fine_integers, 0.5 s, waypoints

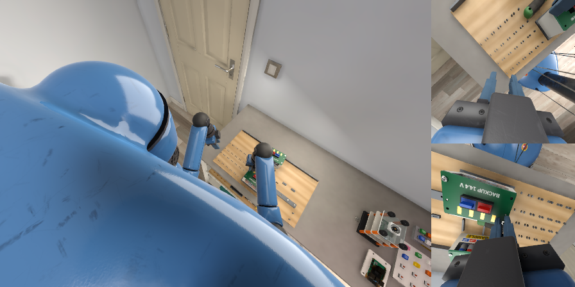R 415 65 95, 0 0 -100, -46 89 0, 8. L 377 293 155, 20 -26 -95, -78 -62 0, 30. Base. Camera 79 43 874, 36 32 -88, 66 -75 0
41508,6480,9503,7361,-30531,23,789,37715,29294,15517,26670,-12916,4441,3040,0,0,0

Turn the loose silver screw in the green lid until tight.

41516,6475,9477,603,-31399,19,0,37709,29286,15520,26670,-12916,4439,3040,-3,-14,-1
